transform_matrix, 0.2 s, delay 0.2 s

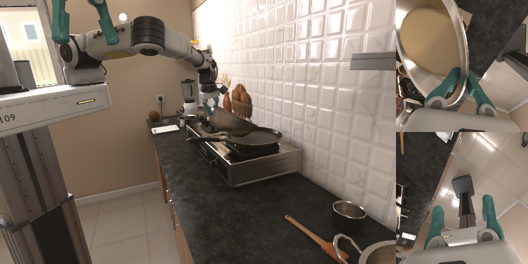R 455 -86 592, 0 0 -100, 0 -100 0, 72. L 364 513 331, 5 6 -100, -61 -79 -8, 4. Camera 772 -334 543, -47 83 -30, 88 47 -8
right matrix: 1.000 0.001 -0.002 0.455 0.001 -1.000 -0.002 -0.086 -0.002 0.002 -1.000 0.592; gripper: 0.072
left matrix: 0.789 -0.612 0.054 0.364 -0.614 -0.787 0.062 0.513 0.004 -0.082 -0.997 0.331; gripper: 0.004

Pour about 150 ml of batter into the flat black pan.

right matrix: 1.000 0.001 -0.001 0.455 0.001 -1.000 -0.001 -0.086 -0.001 0.001 -1.000 0.592
left matrix: 0.791 -0.612 -0.017 0.378 -0.612 -0.789 -0.045 0.532 0.014 0.046 -0.999 0.354; gripper: 0.000
